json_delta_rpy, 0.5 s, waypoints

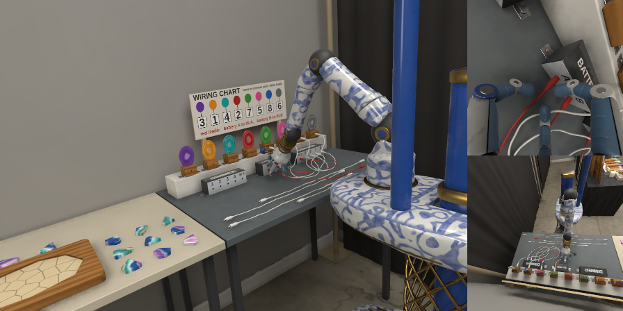R 638 6 854, 61 -4 -79, 34 -89 31, 34, tips 0 -26 133, 21 12 132, -22 12 132. Base. Camera -492 943 1347, 81 -52 -26, -56 -82 -11

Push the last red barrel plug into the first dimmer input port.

{"arm": {"position": {"x": -66.7, "y": -42.1, "z": 63.2}, "rotation": {"roll": 0.3, "pitch": 1.2, "yaw": -21.4}, "grip": 0.29, "thumb": {"thumb_x": 0.0, "thumb_y": -3.8, "thumb_z": 0.3}, "index": {"index_x": 3.4, "index_y": 2.1, "index_z": 0.6}, "middle": {"middle_x": -3.5, "middle_y": 2.3, "middle_z": 0.4}}, "base": {"forward": -0.1, "left": -0.1, "turn_left": 0.0}}
